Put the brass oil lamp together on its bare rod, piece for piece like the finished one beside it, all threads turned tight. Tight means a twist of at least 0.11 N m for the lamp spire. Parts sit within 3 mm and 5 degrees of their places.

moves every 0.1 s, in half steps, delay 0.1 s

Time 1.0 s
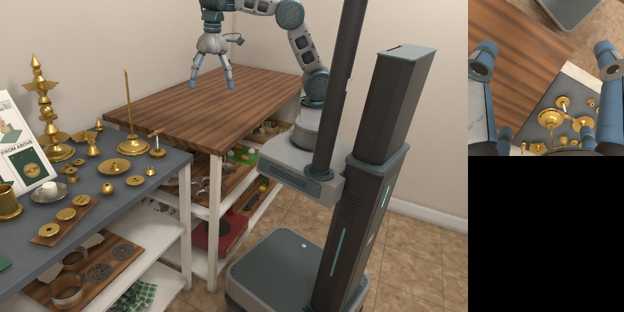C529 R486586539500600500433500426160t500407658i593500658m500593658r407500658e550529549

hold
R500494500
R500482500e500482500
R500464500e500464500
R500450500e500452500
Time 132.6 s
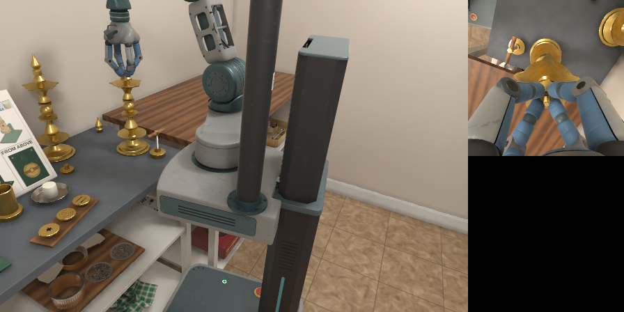C529 R413580530499600501436499577015t500483658i517500658m500517659r483500657e477508496

Rt500483499i517500499m500518498r482500499
Rt500481499i517500499m500520498r484500500
Rt500488500i512500500m500513499
Rm500504500
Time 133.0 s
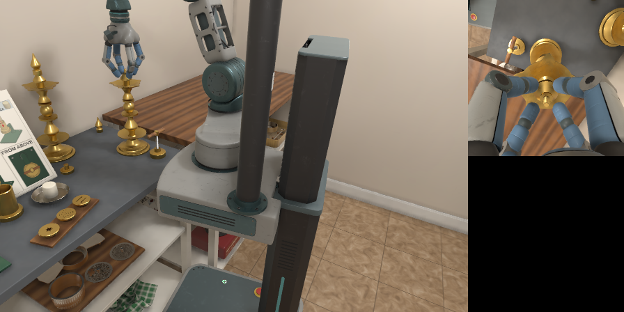C529 R413580530500600501436499577048t500466657i532500657m500534657r468500657e477508496

hold
Rt500501500m500499500
Rm500499500
R500498500
R500488500
R497478501
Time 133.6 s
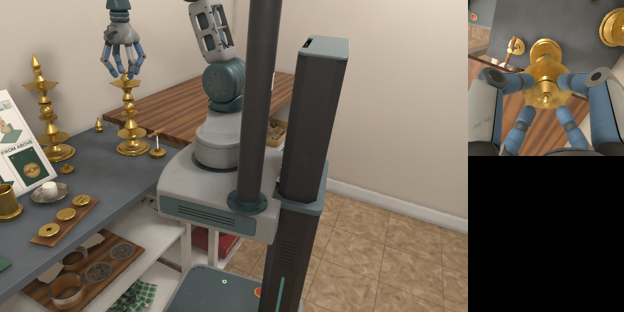C529 R413580530500600501436499577050t500465658i535500657m500535657r465500657e477508496

R489468500
R478464502
R457466506502500501500
R435474512502498501500
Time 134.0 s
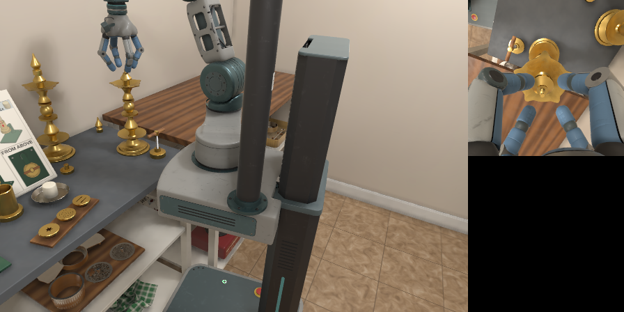C529 R410573530499600501436499577050t500465658i535500657m500535657r465500657e472509496

R414492519504488500500
R404514528508478501500
R407536533512462503500
R418552542514448503500
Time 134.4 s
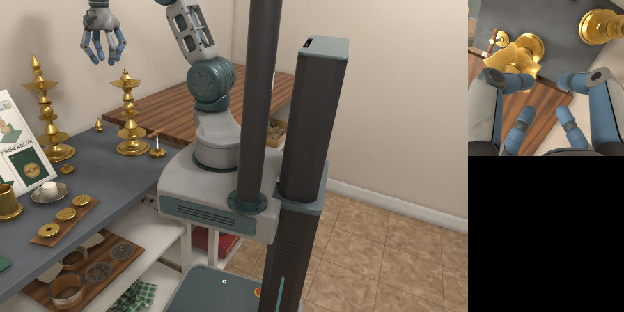C529 R392572535498600504428496569050t500465658i535500657m500535657r465500657e452513497

R430566549514440502500
R440578551513436499500
R451586551513434494500
R463590554511434494500
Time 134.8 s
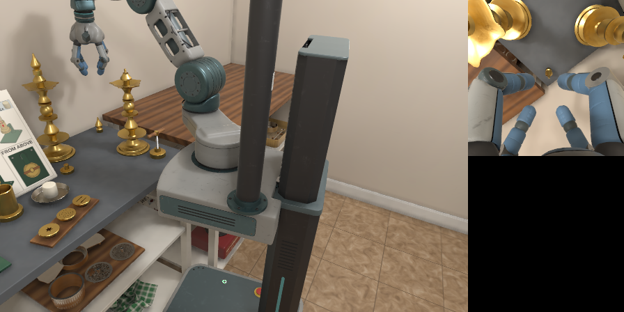C529 R377587545495599511405492531050t500466658i535500657m500535657r465500657e440521501

R470594553509436493500
R477598551507440492500
R481598546506448491500
R485598542504460495500
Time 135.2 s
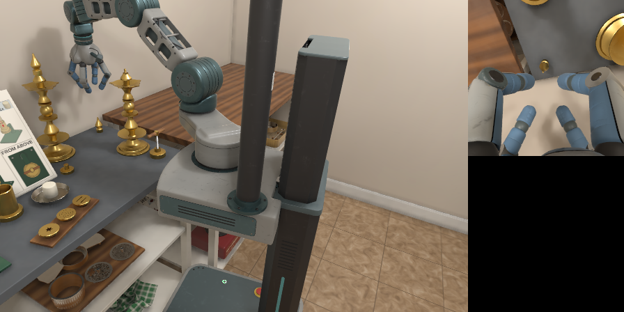C529 R371607556496599514401498486050t500466658i535500657m500535657r465500657e431532507

R492588531503478499500e487550527
R497576523502492501500e491544522
R497556512e492532514
R498538506
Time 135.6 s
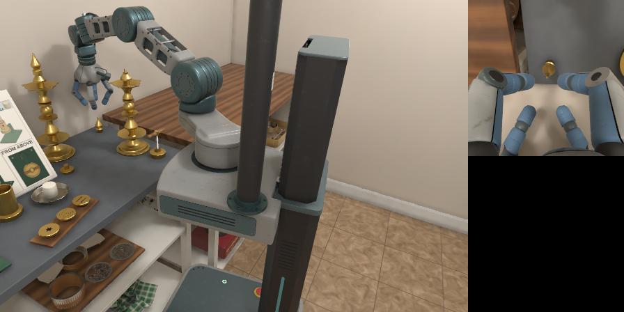C529 R370624562496599515404500473050t500466658i535500657m500535657r465500657e428542512

R499520502
hold
hold
hold
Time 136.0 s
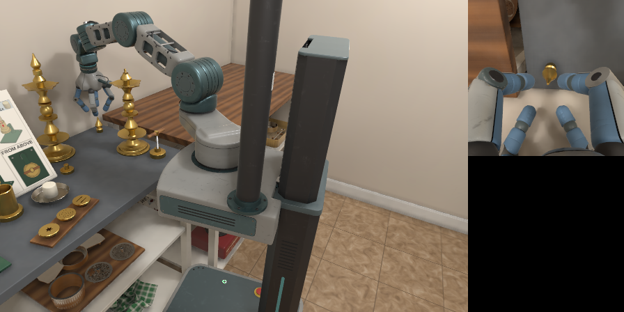C529 R369628562495599515404500473050t500466658i535500657m500535657r465500657e428543512

hold
R502526501
R502552501
R502560501
R500552500
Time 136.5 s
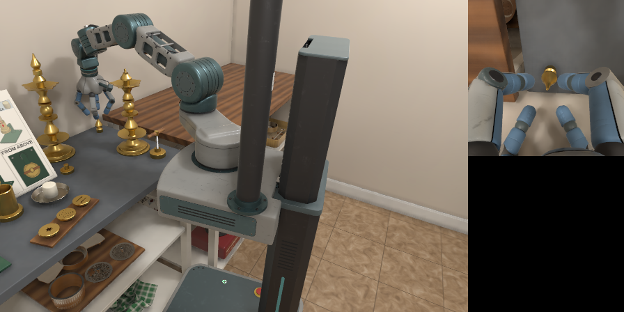C529 R370635563496599515404500473050t500466658i535500657m500535657r465500657e427546513

R500530500500498500500
R500510500
hold
hold
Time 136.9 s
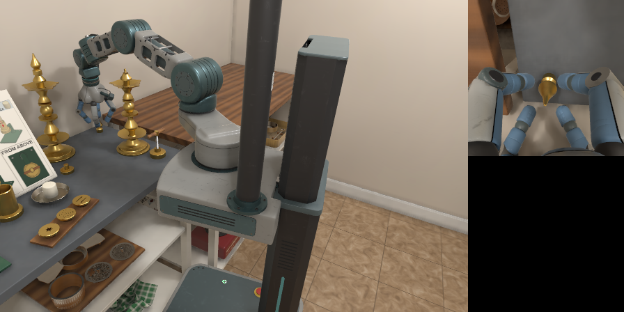C529 R370641563496599515404500472050t500466658i535500657m500535657r465500657e426549514

R500520500t500505500i495500500m500496500r504500500
R500540500
R500540500t500505500i495500500m500496500r504500500
R500524500t500505500i495500500m500496500r504500500
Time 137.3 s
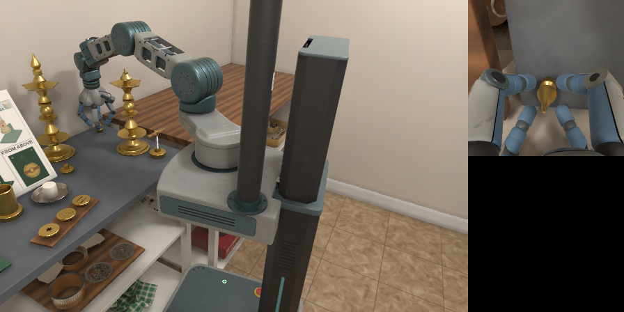C529 R370646562496599515404500472042t500470658i531500657m500532657r468500657e425552514

R500510500t500505500i495500500m500496500r504500500
Rt500505500i495500500m500496500r504500500
Rt500505500i495500500m500496500r504500500
Rt500505500i495500500m500496500r504500500
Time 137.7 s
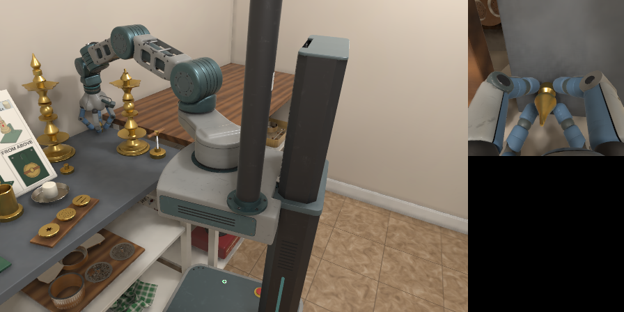C529 R370648563495599515404500472032t500476658i525500658m500527657r473500657e425553515

Rt500505500i495500500m500496500r504500500
Rt500506500i495500500m500496500r504500500
Rt500501500i495500500m500496500r504500500
Ri500500499m500496500r499500500
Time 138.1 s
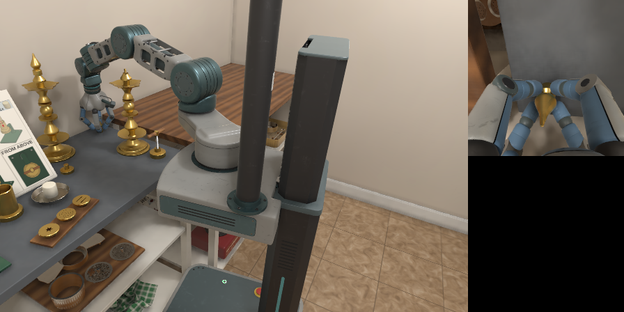C529 R370648563495599515404500472023t500481658i521500658m500523657r477500658e425553515

Rt500505498i495500498m500497499r504500499
Rt500510495i488500494m500491495r511500495
Rt500514493i482500491m500485492r518500491
Rt500513494i482500491m500483491r518500491
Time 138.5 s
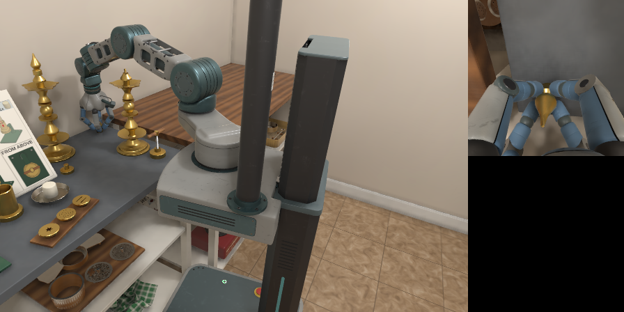C529 R370648562495599515404500472019t500483657i519500657m500521657r479500657e425553515

Rr515500492
hold
hold
Rr515500493
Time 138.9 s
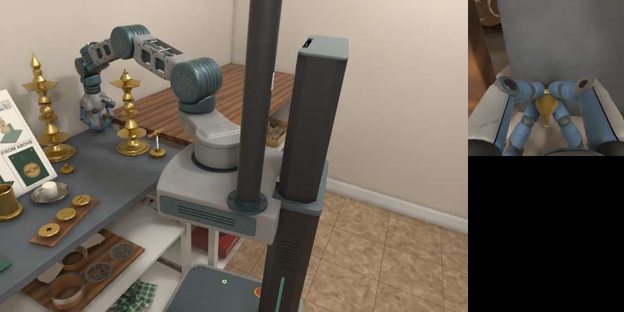C529 R370648563495599515404500472018t500484657i518500657m500521657r480500656e425553515

R500498500
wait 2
R500482500
R500466500
R501446498
R502430496
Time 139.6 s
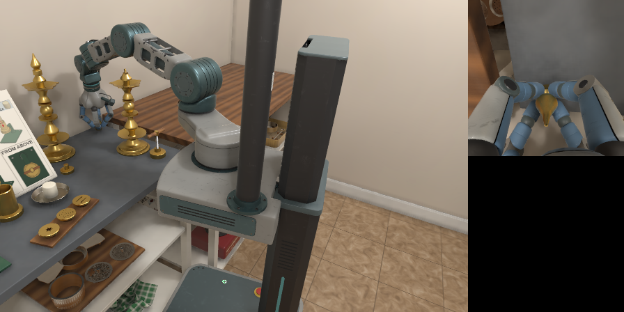C529 R370643563495599515404500472018t500484657i518500657m500521657r480500656e426549514

R505412493
R506398491499502497500
R510392491498502495500e515462484
R513392490496500494500
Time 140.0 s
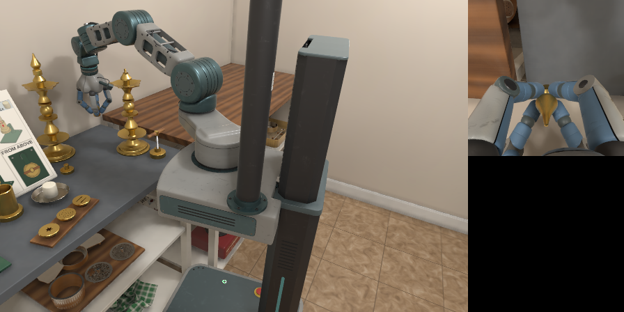C529 R371624561496599515404500473018t500484657i518500657m500521657r480500656e429539511

R522392489494496493500
R525394486492492493500
R528402483495478491500m500483491
R532410479497464492500
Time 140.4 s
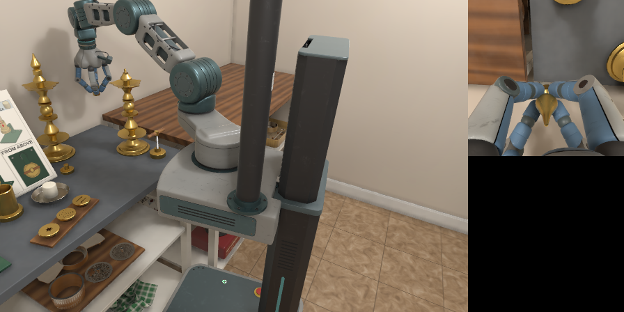C529 R375602559500599511405503468018t500484657i518500657m500521657r480500656e432531507

R539412468500450494500
R547414459504442495500
R554420451505440498500
R559426444504440500500
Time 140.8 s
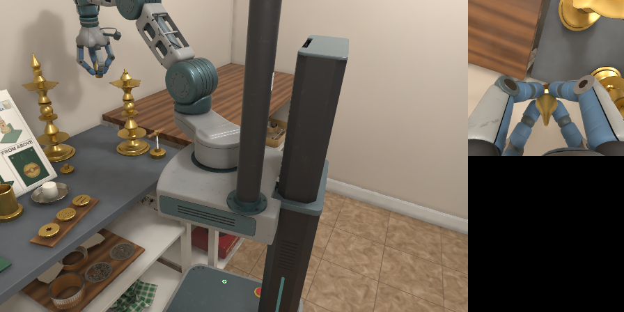C529 R382585553500599512420507440018t500484657i518500657m500521656r480500656e438520501

R562436437503446503500
R565444429497456507500
R571458427494474510500
R569470431492488510500e613476477
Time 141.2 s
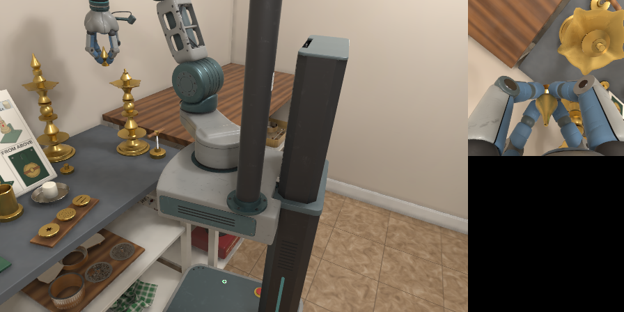C529 R397570538490599512450506413018t500484657i518500657m500521656r480500656e466506490

R557482445493496506500
R542492465495500502500
R526500485
R517502496
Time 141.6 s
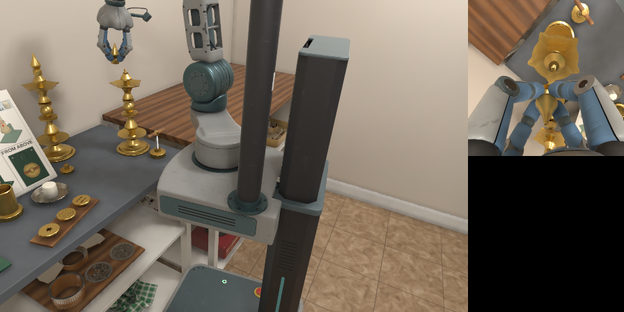C529 R408567528486599509452501412018t500484657i518500657m500521656r480500656e480503487

hold
hold
hold
hold
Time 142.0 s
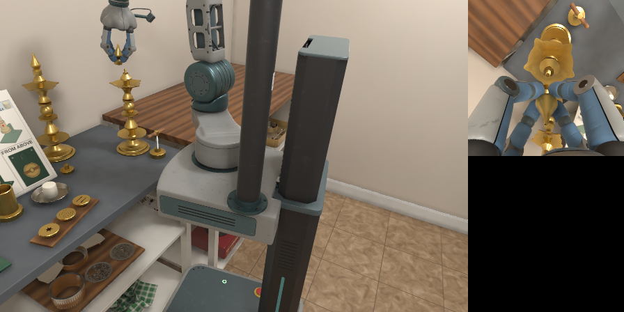C529 R409567528486599508452500412018t500484657i518500657m500521656r480500656e481503487

hold
R506500500497500497500
R509502504496500494500
R512504507495500491500
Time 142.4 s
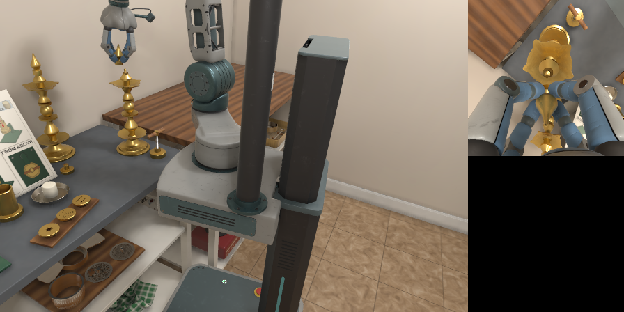C529 R410568528489599506452500412018t500484657i518500657m500521656r480500656e480504487

R514506508496500490500
R515508506496500490500
R511510505497500492500
R507510503t500511495i483501491m501482491r515501493
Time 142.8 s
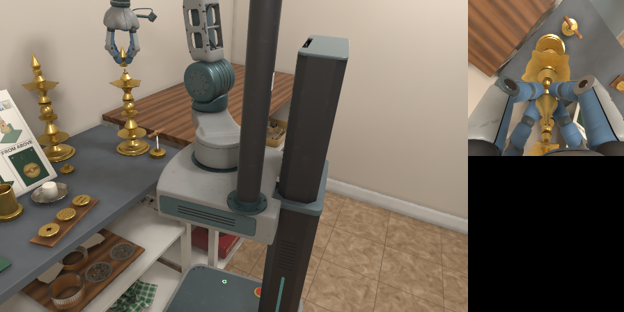C529 R413569530495600503452500412018t500484657i518500657m500521656r480500656e477504489

R502512501
R500512500
R500514500
R500512500
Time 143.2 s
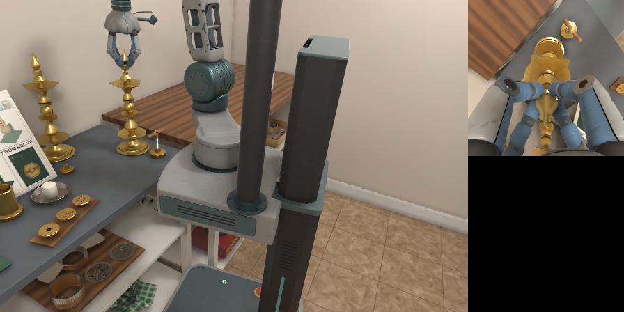C529 R414572530496600503452501412018t500483657i518500657m500521656r480500656e477504489

R501510498
hold
hold
R500498500i484501492m501482491r516501492
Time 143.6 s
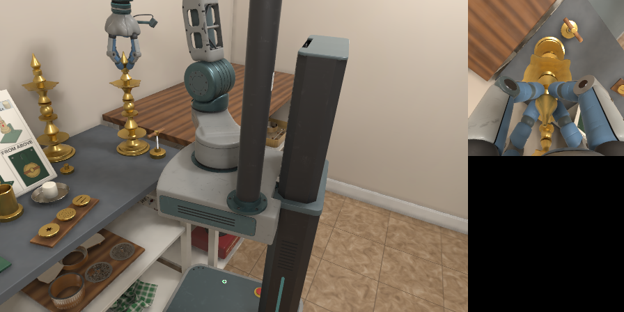C529 R414574530496600503452501412018t500484657i517500657m500521656r479500657e477504489

hold
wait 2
R503500499t500509495i487501493m501485492r513501493
R503502499500490500500t500504498i494500497m500494497r506500497
R501502498499456497500t500499500i501500500m500501500r499500500
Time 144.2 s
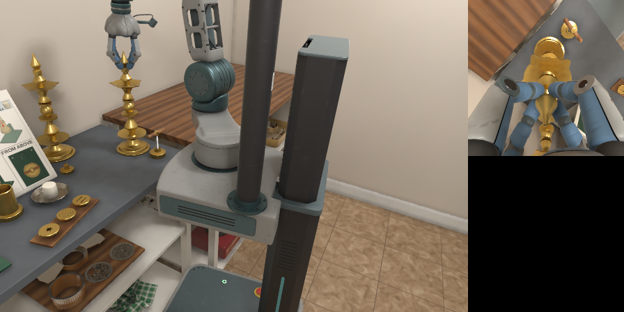C529 R413574530496600503452501412018t500484657i517500657m500521656r480500657e477504489

R501502498500420496500t500497500i503500500m500503500r497500500
R498502499500402496500t500496500i505500500m500504500r496500500
R496500498500398496500t500490500i509500500m500509500r492500500
R496500498500398496500t500489500m500505501r492500500
